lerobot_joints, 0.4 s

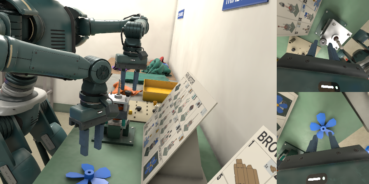R joints 88 76 -103 126 -99 78 -100, 345 -305 97, 1 1 -100, -48 -88 -1, 36. L joints 98 20 -94 109 -83 86 -159, 375 18 188, 0 -1 -100, -92 -39 0, 35. Torso joints 379. Base. Camera 520 -864 421, -12 96 -27, 98 15 11
{"right_j1.pos": 88.2, "right_j2.pos": 75.7, "right_j3.pos": -102.5, "right_j4.pos": 126.2, "right_j5.pos": -98.9, "right_j6.pos": 78.0, "right_j7.pos": -100.0, "right_grip.pos": 33, "left_j1.pos": 98.0, "left_j2.pos": 20.3, "left_j3.pos": -94.2, "left_j4.pos": 108.9, "left_j5.pos": -83.5, "left_j6.pos": 86.0, "left_j7.pos": -158.9, "left_grip.pos": 31, "t1.pos": 378.5, "forward.pos": 0.0, "left.pos": 0.0, "turn_left.pos": 0.0}

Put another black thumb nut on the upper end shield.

{"right_j1.pos": 88.2, "right_j2.pos": 75.7, "right_j3.pos": -102.5, "right_j4.pos": 126.2, "right_j5.pos": -98.9, "right_j6.pos": 78.0, "right_j7.pos": -100.0, "right_grip.pos": 33, "left_j1.pos": 98.8, "left_j2.pos": 32.7, "left_j3.pos": -94.2, "left_j4.pos": 115.1, "left_j5.pos": -83.3, "left_j6.pos": 87.1, "left_j7.pos": -152.1, "left_grip.pos": 34, "t1.pos": 378.5, "forward.pos": -0.1, "left.pos": -0.1, "turn_left.pos": 0.0}
